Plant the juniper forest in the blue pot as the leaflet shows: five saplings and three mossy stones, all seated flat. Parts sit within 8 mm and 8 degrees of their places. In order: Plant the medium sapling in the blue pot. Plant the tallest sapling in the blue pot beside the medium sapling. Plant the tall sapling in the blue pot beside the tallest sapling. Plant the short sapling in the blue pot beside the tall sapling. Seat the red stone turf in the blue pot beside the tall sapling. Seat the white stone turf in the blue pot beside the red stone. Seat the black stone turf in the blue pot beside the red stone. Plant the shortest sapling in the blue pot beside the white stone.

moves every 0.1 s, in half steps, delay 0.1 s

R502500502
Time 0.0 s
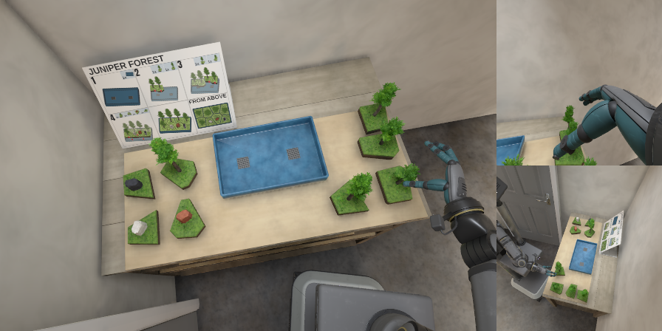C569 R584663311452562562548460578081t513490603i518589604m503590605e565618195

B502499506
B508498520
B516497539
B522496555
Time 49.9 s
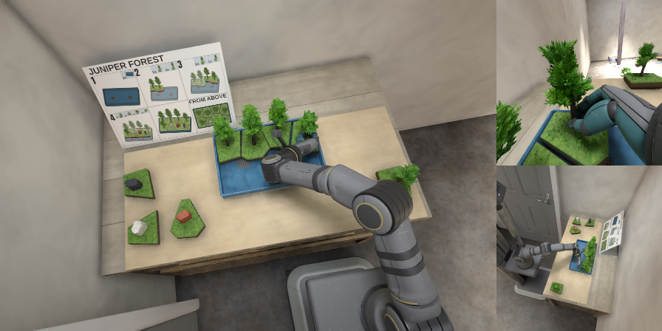C569 R531719361502560580600499499004t512530604i517546605m503546605e555648284

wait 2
R500498502
hold
R500498504
R500498504
R500498504
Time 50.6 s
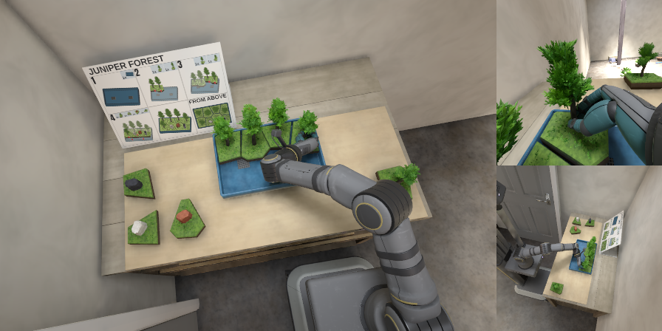C569 R531719361502561580600499499004t512530604i517546605m503546605e554649284

hold
hold
hold
R502502500t501512496i500494498m500494497
Rt500504499i500498499m500498499
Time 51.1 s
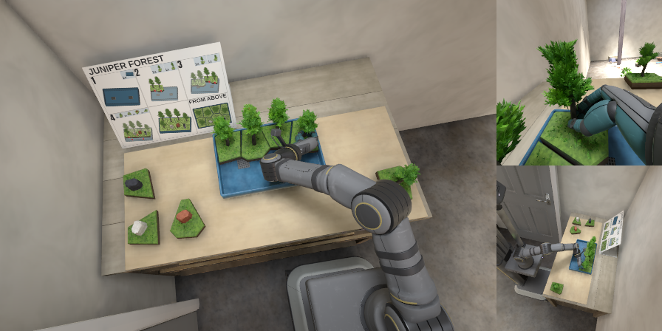C569 R530719362502560580600499499005t512529605i517546605m503547605e554649284

Rt500499500i500501500m500501500
R502500500t500499500m500502500
R502498500t500499500i500502500m500502500
R502496494t500501500i499500500m501500500
R499486476t500498500i500503500m500503500
R496478454t500491499i500509500m500510500
R484478425500490500500t500485499i501515500m500513500
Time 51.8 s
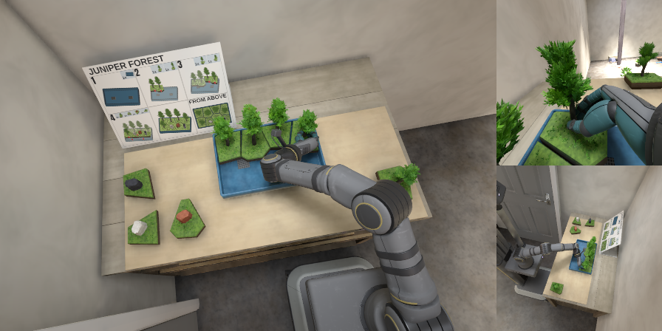C569 R530719360502560580600499499010t513527605i517549605m504550605e555647283

R473482405502478500500t500483500i501519500m500516500
R467488401504466500500t500489500m500513500e514442461
R466494410506456502500
R466498424506450502500i500502500
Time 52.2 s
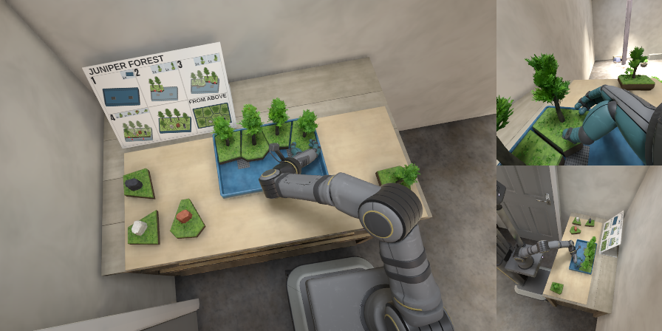C569 R526716347493559580600499509045t512510604i518568605m504567605e556639277

R467500434506446502500
R463500440508446504500
R461500444508446504500
R458500450508446506500
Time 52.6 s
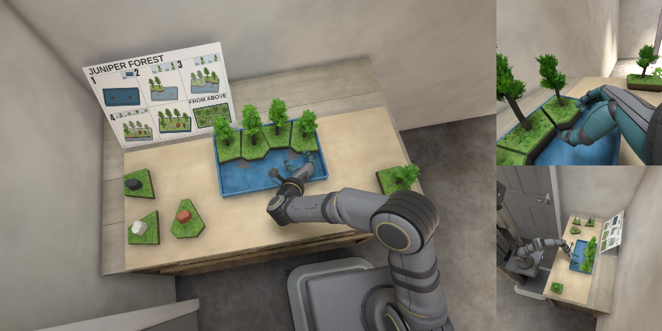C569 R520716337471556578593499536047t512509604i518569605m503569605e558632272

R454500454508446506500
R450502460510446508500
R448502462510446509500
R444502469508446510500
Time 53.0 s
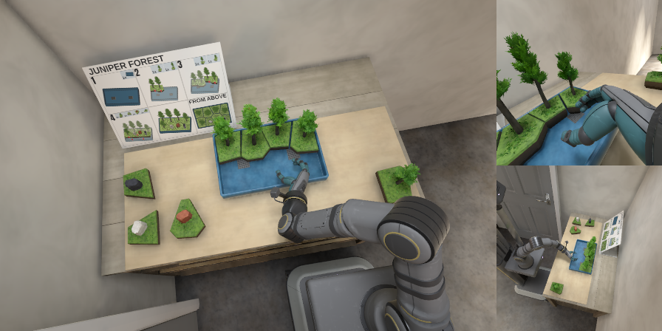C569 R512716330448551569580499560047t512509604i518569605m503569605e559630270

R443500473509446512500
R441500475507444512500
R441500477507444512500
R439500479507444512500
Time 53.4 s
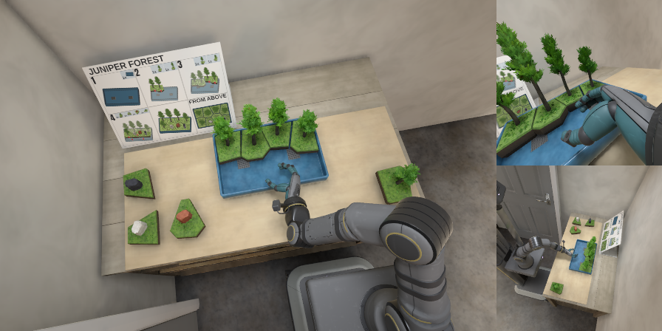C569 R502716325428545554560500580047t512509604i518569605m503569605e560630270

R439498483507446512500
R437498483505446512500
R435498483503446512500
R435496485503444512500
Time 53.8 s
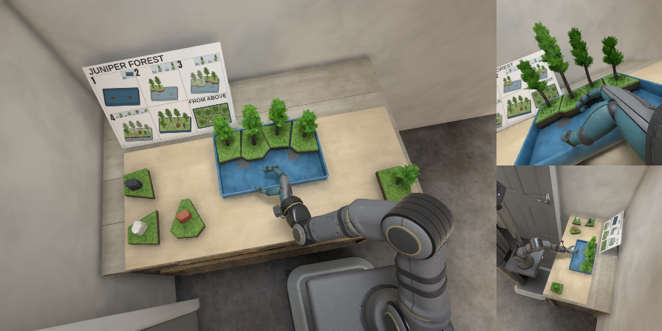C569 R492715322414539533536500593047t512509604i518569605m503569605e562632273

R435496485502444510500
R433496485502444510500
R433496485500444508500
R431494483500444506500
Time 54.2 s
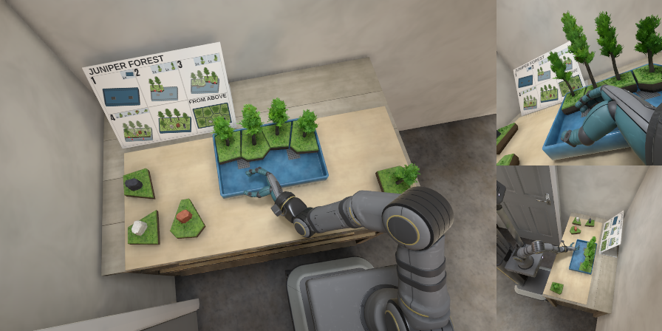C569 R482715319406534507508500600047t512509604i518569605m503569605e564636277

R431494483500444502500
R431492483500444496500
R433490485502444492500
R433490483505446486500
